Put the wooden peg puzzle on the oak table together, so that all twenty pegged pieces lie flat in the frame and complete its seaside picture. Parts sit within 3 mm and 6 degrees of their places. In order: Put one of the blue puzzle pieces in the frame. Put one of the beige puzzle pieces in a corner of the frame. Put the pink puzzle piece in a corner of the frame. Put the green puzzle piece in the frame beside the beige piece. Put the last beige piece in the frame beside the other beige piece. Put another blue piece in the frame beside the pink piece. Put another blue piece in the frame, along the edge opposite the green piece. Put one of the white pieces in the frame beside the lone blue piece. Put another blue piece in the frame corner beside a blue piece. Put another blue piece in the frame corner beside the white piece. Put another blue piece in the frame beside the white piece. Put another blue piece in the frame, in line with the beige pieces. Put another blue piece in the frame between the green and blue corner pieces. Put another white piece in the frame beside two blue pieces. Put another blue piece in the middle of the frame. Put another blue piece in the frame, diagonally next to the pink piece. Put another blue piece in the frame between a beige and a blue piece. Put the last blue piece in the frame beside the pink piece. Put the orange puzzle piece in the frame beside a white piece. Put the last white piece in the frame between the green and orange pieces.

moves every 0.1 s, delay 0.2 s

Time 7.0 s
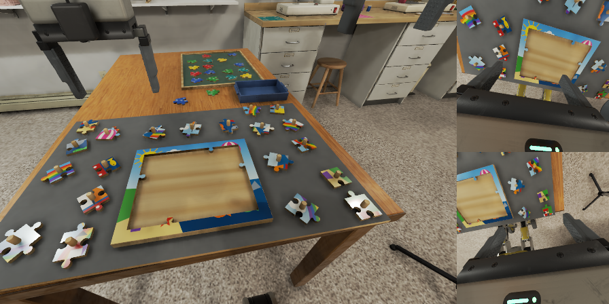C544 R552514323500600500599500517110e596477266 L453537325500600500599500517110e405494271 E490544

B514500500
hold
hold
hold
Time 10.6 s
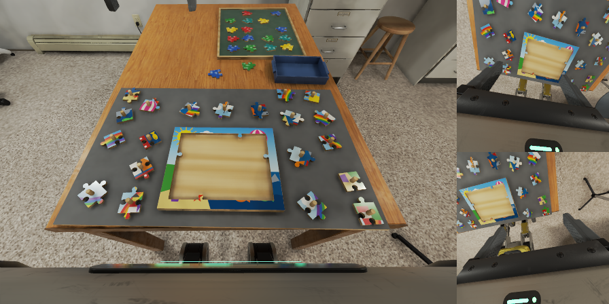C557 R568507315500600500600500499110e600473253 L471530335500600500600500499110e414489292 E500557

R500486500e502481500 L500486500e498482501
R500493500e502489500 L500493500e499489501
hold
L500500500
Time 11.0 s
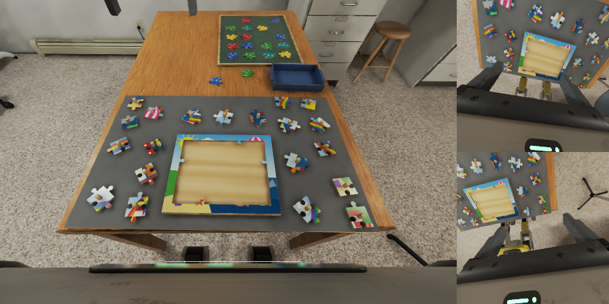C557 R568509315500600500600500499110e601473253 L471532335500600500600500499110e414489292 E500557

hold
hold
hold
R501500500
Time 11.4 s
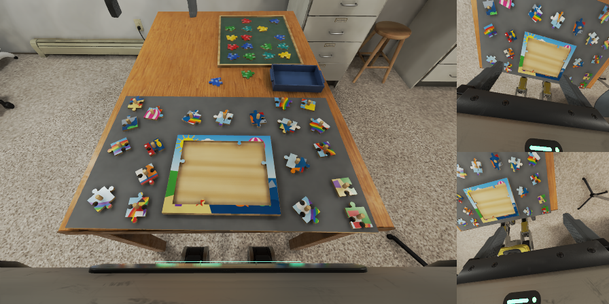C557 R568509315500600500600500499110e601472253 L471532335500600500600500499110e414489292 E500557

R506503500500502500500
R515508500500504499500
R524513500500506498500
R532519499500509498500
R539526497499511498500
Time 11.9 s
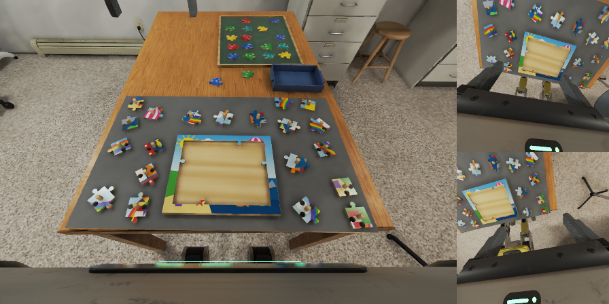C557 R572511315500600500600500496110e603473252 L471532335500600500600500499110e414489292 E500557

R544534494499512497500
R546541492498512496500
R545548489497512497500e527535488
R542555486497511497500e527541488
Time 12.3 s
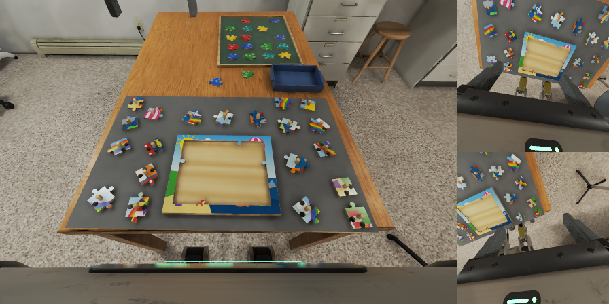C557 R588522313504600499598496481110e611481248 L471532335500600500600500499110e414489292 E500557

R536561484497510497500e524543487
R526565483496508498500e521547489
R516568482496506498500
R505568482497504499500
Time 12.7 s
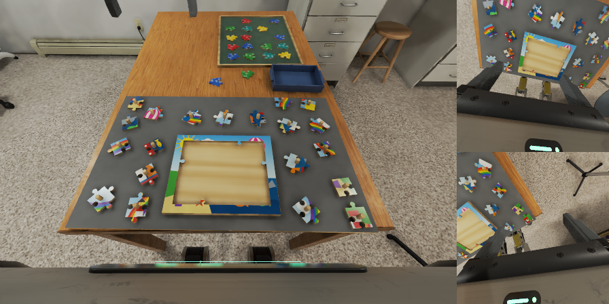C557 R605545307507600493593491465110e622498242 L471532335500600500600500499110e414489292 E500557

R494566484498502500500
R485562487499500501500e504551495
R477555491501499501500e500550498 Le500500500
R471547494502498502500e497548499
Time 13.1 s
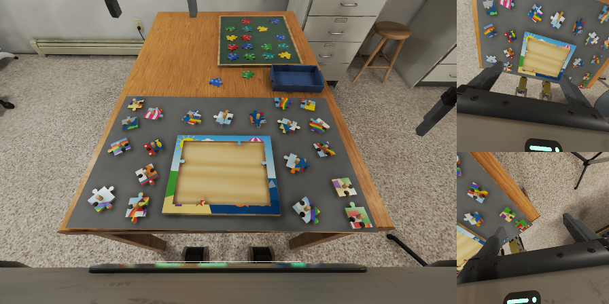C557 R608575300507599488591488460110e628521238 L471532335500600500600500499110e414489292 E500557

R467539497504498503500e493543502
R467532500505499503500e491540502
R468524502505499503500e491533503
R472518503505500503500
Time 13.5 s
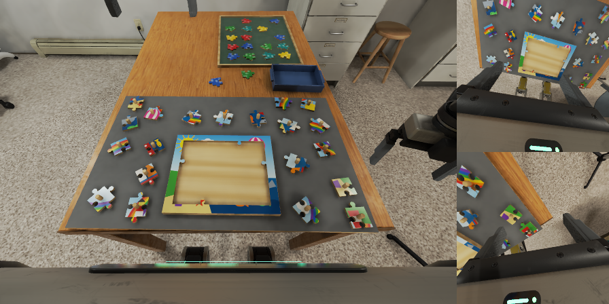C557 R596596297505599491592492461110e627541238 L471532335500600500600500499110e414489292 E500557

R477512504504500502500
R482508503503500502500
R489504502
R496502501501500501500
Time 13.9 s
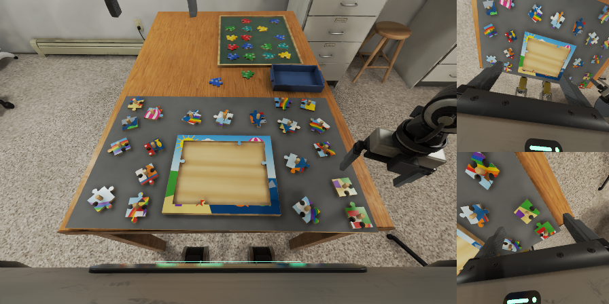C557 R584605298501600498592498462110e624553240 L471532335500600500600500499110e414489292 E500557

hold
hold
hold
hold
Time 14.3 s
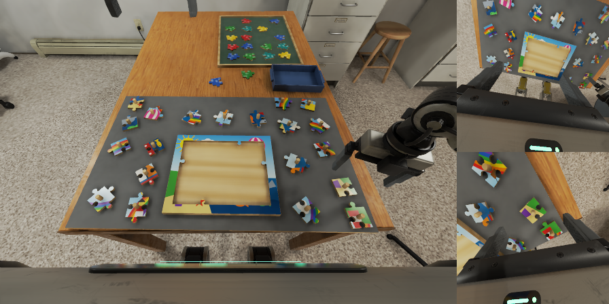C557 R581606299500600500592500462110e623555240 L471532335500600500600500499110e414489292 E500557

L500502501
L499505502500500499500
L498509503499500498500e495511505
L497513505499500498500e493517507
L496518506499500497500e492521508
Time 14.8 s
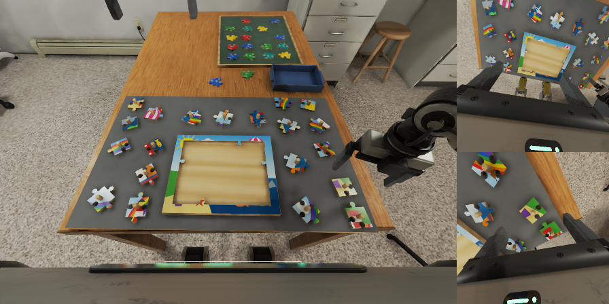C557 R581606299500600500592500462110e623555240 L471534335501600500600499499110e414489292 E500557

L495521507499500496500e490525507
L493524509499499496500e489529507
L491528510499498495500e488533506
L488531509499497495500e486537504
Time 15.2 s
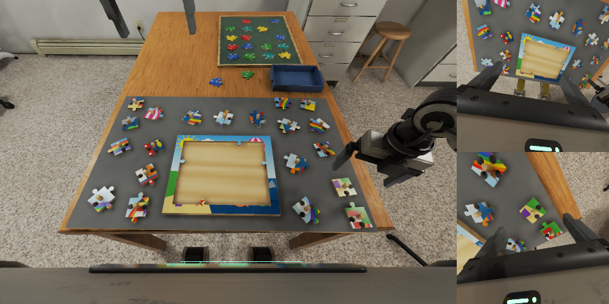C557 R581606299500600500592500462110e623555240 L469542338506600498600494499110e410498295 E500557

L485534509499496495500e485538501
L482536509499494496500e484541498
L479539508499493497500e484543495
Re499503500 L475541506500492497500e483541490
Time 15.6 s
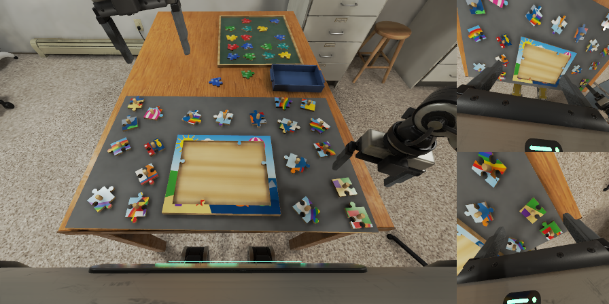C557 R581606299500600500592500462110e623555240 L464553342512599497599488503110e404513297 E500557

L471542504500491498500e483540486
L467541502500491500500e484537484
R500499500 L465540500500490501500e485535481
L463539497500489502500e485531479
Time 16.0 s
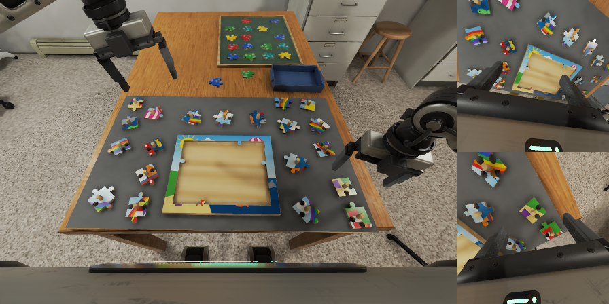C557 R581606299500600500592500462110e622556240 L452574345517599498597484517110e397532293 E500557

L461537494499490503500e486526478
L461535492499490505500e488525477
L462531491500491506500e489521478
L464527489500492506500e489516478
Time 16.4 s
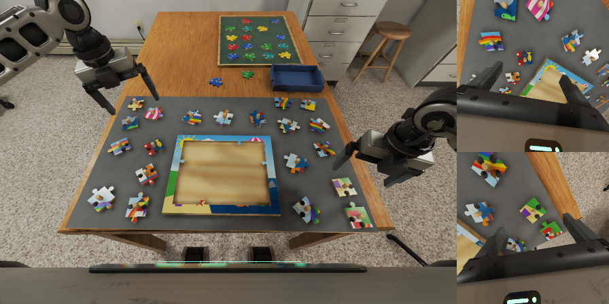C557 R581606299500600500592500462110e623556240 L435590343514599499594487532110e391545284 E500557

L466523489500493505500e491512481
L470519490499493505500e493509483
L475515490499495505500e494507486
L481511492500496504500e495505489
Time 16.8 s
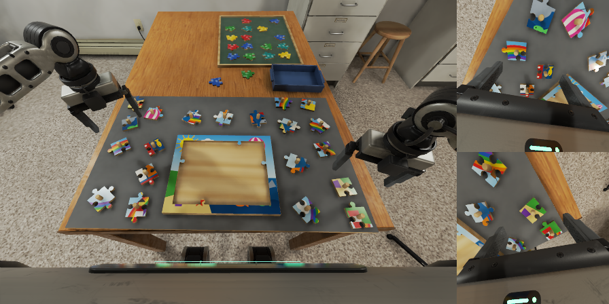C557 R581606299500600500592500462110e623556240 L420601339506600500590495543110e386553275 E500557

L486507494500497503500e497503493
L492504497e499502496
hold
hold
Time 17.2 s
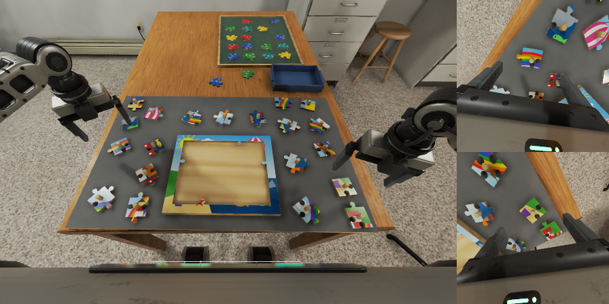C557 R581606299500600500592500462110e623556240 L412606336500600500588500548110e384555270 E500557

hold
hold
R500508500500500500460 L500509499500500501460
R500517499500500500460 L500518499500500501460
R500523499500500500460 L501523499500500500460
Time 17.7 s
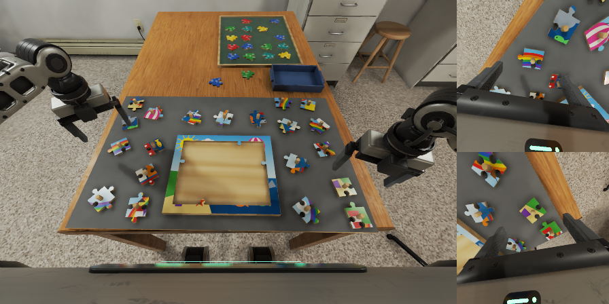C557 R581606299500600500592500462110e622556240 L412606336500600500588500548110e384555270 E500557

R500523500500500500460 L500523500500500500460
R500518500500500500460 L500517500500500500462
R501509500500500500490 L500509500
R500503500 L500504500
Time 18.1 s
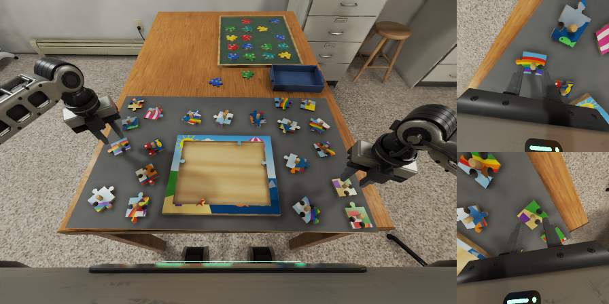C557 R581616299500600500592500462028e621559239 L412616336500600500588501548027e385558269 E500557

R500501500
L500500500
hold
L500500500
L500503500
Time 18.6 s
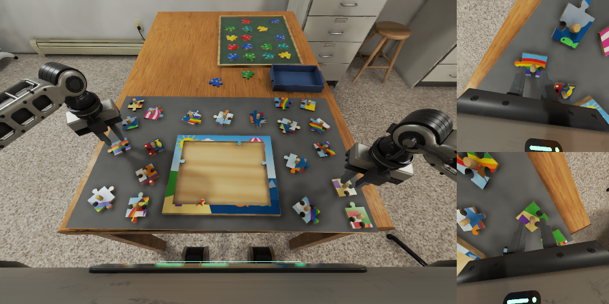C557 R582617299500600500592500462027e621560238 L412617336500600500588500548027e385559269 E500557

L500507501
L500509500
L500510500
L500509500
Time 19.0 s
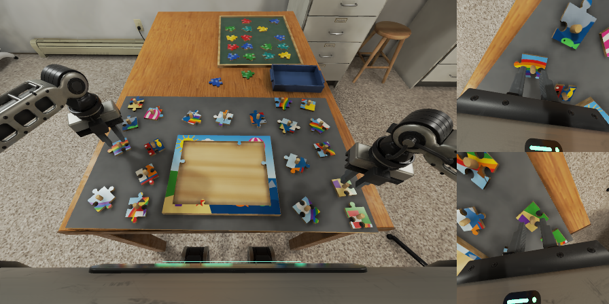C557 R582617299500600500592500462027e621559238 L412619336500600500588500548027e385560269 E500557

L500507500
L500505500
L500504500
hold
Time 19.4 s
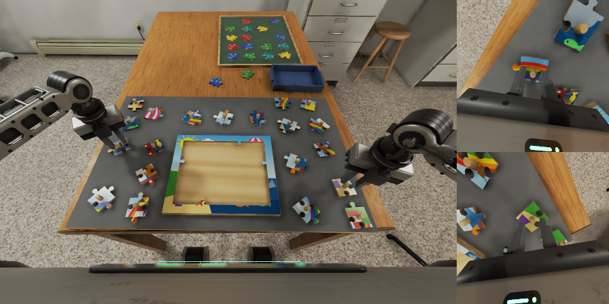C557 R582617299500600500592500462027e621559238 L412623336500600500588500548027e386561269 E500557

hold
hold
L500500500500500500473
hold
hold
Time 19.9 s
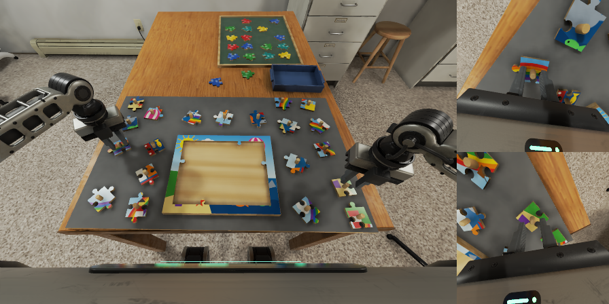C557 R582617299500600500592500462027e621559238 L412623336500600500588500548027e386561269 E500557

hold
L500496500
L500488500
L504482500500501500500
L511480500500502500500
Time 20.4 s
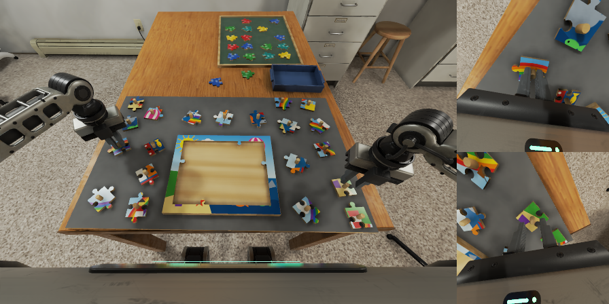C557 R582617299500600500592500462027e621559238 L412623336500600500588500548010e386561269 E500557

L524481500500505500500
L540485499500508500500
L553490498500511500500
L559495497499512500500
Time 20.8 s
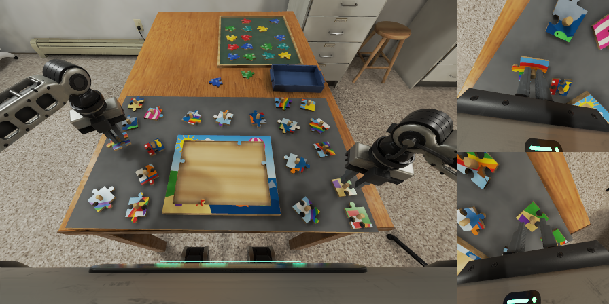C557 R582617299500600500592500462027e621560238 L417615336500600500590500545010e386560270 E500557

L560498498500512500500e526509524
L561500498500512500500
L561500498500513500500
L561500498500513499500
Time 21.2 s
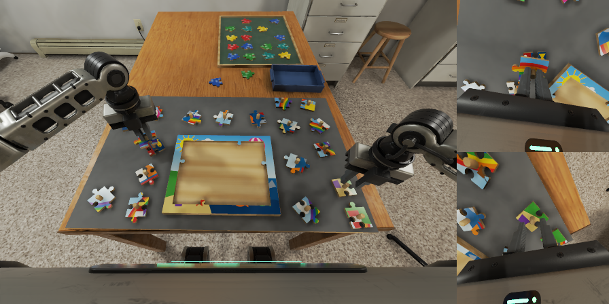C557 R582617299500600500592500462027e621559238 L442612334499600500596501529010e396564279 E500557

L560500498500512499500
L560500498500512500500
L559500498500512500500
L557501498500511500500
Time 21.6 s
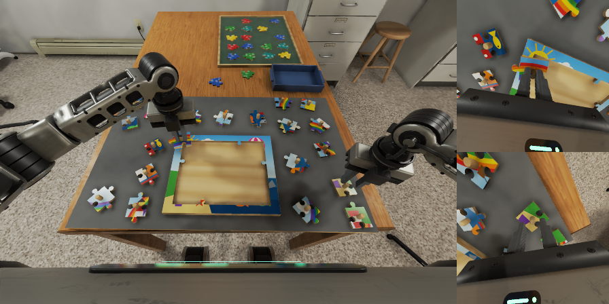C557 R582617299500600500592500462027e621559238 L468612333500600500599500510010e412567289 E500557

L546502498500509500500
L531502499500507500500
L516503499
L506504500501501499500e502498501
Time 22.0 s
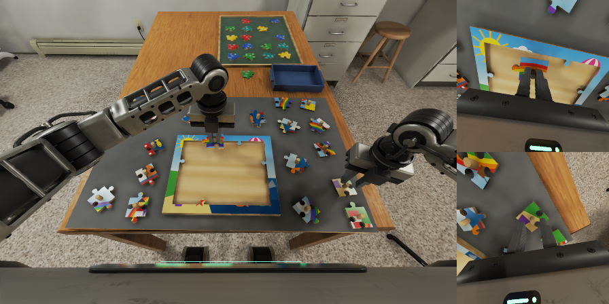C557 R582617299500600500592500462027e621559238 L490612332499600500600501495010e431568296 E500557

L501504500
hold
hold
hold
